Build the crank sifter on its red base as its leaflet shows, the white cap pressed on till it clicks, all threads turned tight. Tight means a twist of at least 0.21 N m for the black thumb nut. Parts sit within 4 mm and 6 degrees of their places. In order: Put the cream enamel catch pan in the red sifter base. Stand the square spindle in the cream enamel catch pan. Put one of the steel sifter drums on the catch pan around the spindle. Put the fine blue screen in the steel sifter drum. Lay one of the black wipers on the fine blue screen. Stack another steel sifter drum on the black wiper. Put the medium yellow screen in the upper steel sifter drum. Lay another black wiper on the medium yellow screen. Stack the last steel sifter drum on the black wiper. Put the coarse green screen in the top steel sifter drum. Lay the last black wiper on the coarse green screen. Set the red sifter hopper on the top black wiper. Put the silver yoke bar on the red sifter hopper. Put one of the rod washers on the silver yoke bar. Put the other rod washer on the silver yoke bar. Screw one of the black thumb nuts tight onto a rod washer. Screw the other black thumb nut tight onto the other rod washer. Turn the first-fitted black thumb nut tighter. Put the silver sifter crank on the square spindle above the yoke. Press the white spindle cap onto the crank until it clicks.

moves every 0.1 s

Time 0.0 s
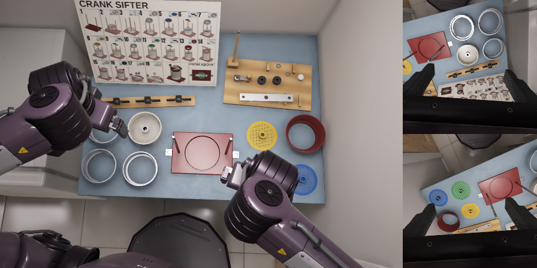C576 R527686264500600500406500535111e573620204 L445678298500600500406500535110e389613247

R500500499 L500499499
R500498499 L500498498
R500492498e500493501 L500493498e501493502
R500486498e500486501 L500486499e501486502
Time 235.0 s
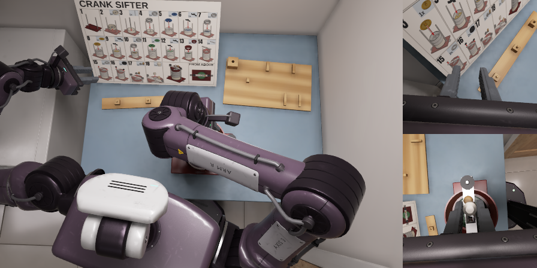C576 R509710300534594498495500400021e543620255 L416748359552578535557500418029e348707269

R487504501
R483509500
R484514500
R490515499
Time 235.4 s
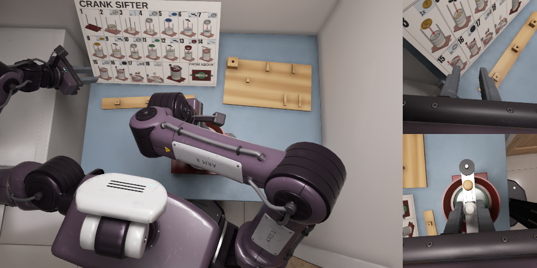C576 R502715301534594498495500400021e538621260 L416748359552578535557499418029e348707269

R497512498501500500500
R501510498
R501508498
R501506499
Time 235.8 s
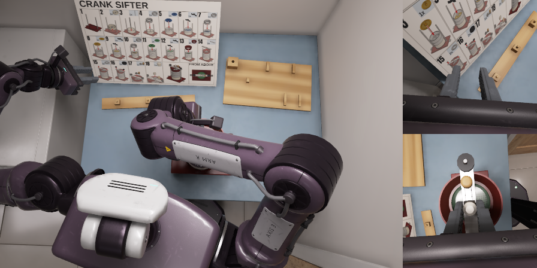C576 R502719301534594499495500400021e537623263 L416748359552578535557500418029e348707269

R501505499
R500505499
R500504498
R501503498
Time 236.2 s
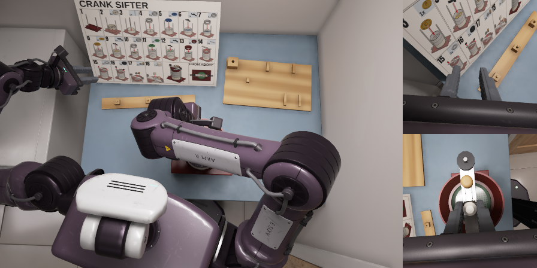C576 R502720301534594499495501400021e537623264 L416748359552578535557500418029e348707269

hold
R502500499
R501499499
R501498499
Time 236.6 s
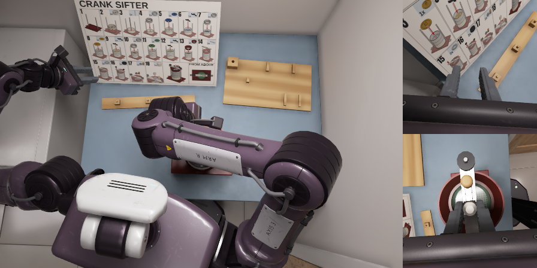C576 R502720301534594499495500400021e538623264 L416749359552578535557500418029e348707269

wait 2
R501499498
R501499498500500500510
R501499498500500500506
hold
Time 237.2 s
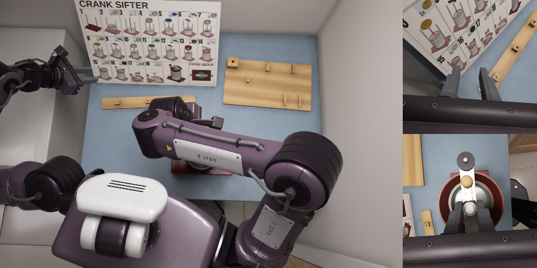C576 R502720301534594499495500400021e538623264 L416748359552578535557500418029e348707269

hold
hold
hold
R500499499
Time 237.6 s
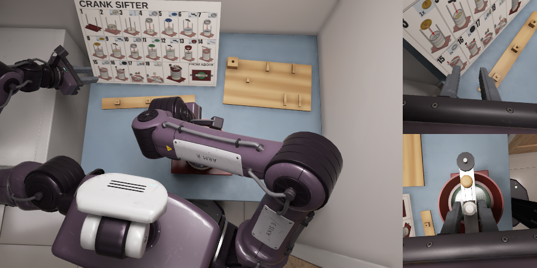C576 R502720301534594499495500400027e538623264 L416748359552578535557500418029e348707269

R498493499
R496486499500500500518
R494479502e487492489
R493474508e481490485
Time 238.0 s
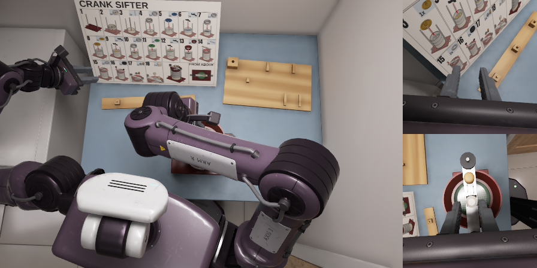C576 R500713302534594499495500400035e535621261 L416748359552578535557500418029e348707269

R496473522e471490484
R500475535e466494490
R504480542
R506485542
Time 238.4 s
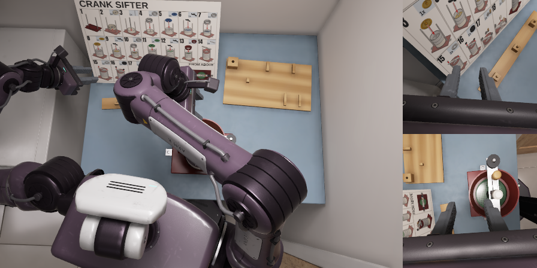C576 R500703318534594498495500400045e523619257 L416748359552578535557500418029e348707269

R506490531
R504495517
R503498506
hold
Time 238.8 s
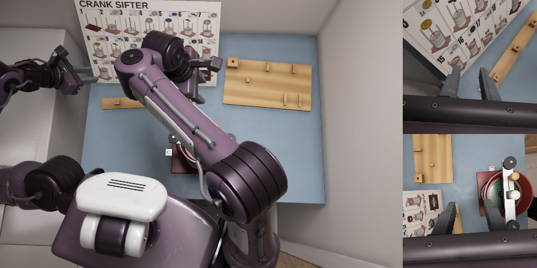C576 R501701326534594498495500400045e517620260 L416748359552578535557500418029e348707269

hold
hold
hold
R500499499
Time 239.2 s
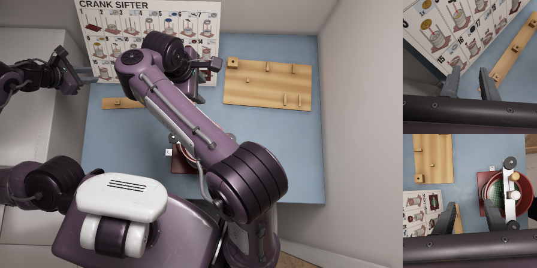C576 R501701326534594499495500400045e517620260 L416748359552578535557500418029e348707269

hold
hold
hold
R501500498
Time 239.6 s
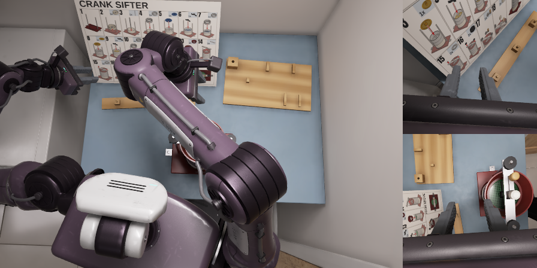C576 R501700326534594499495500400045e517620260 L416748359552578535557500418029e348707269

hold
hold
hold
hold
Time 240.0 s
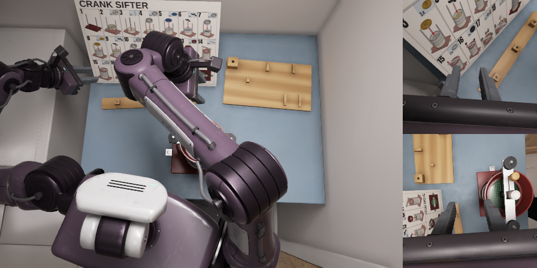C576 R501701326534594499495500400045e517620260 L416748359552578535557500418029e348707269

done
